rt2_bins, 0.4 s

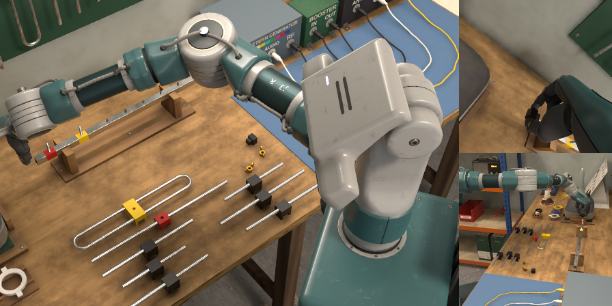R 732 -201 104, 0 -1 -100, 83 -56 1, 5, tips 16 34 124, 16 63 125, 7 45 63, -10 43 56, -22 42 51. Base. Camera 71 468 1086, 21 -62 -76, -95 -32 0

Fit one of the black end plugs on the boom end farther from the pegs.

0 128 125 106 127 128 130 255 128 128 128 128 128 128 128 128 128 128 128 128 128 128 128 128 128 128
